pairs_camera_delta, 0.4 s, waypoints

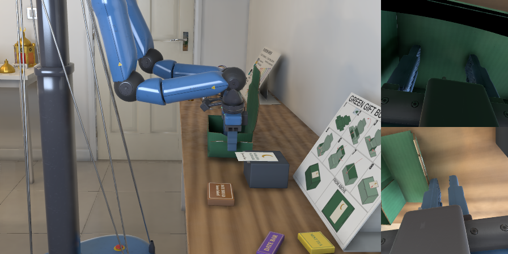R 133 59 1444, 2 90 44, -4 44 -90, 16. L 142 31 1735, -2 96 27, -3 27 -96, 69. Base. Camera 1304, 2 -96 -27

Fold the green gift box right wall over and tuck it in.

R: position x=+3 y=-9 z=+40 rotation rx=+2.7 ry=-0.9 rz=+1.6 grip=-16 | L: position x=-1 y=+9 z=+3 rotation rx=+0.2 ry=-0.1 rz=+0.1 grip=+1 | base forward=+0 left=+0 turn_left=+0.0
